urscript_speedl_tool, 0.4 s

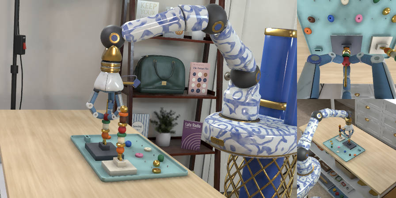R -105 288 1176, -1 100 1, -12 1 -99, 16, tips 0 -17 132, 13 8 132, -14 9 132. Camera 406, 2 18 98, 100 -9 0

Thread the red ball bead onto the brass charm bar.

speedl(in_tool([0.000, 0.000, -0.023, 0.00, 0.00, 0.00]), a=5)
rq_move(226)
set_thumb([0.000, -0.013, 0.006])
set_index([0.015, 0.008, 0.008])
set_middle([-0.015, 0.009, 0.010])
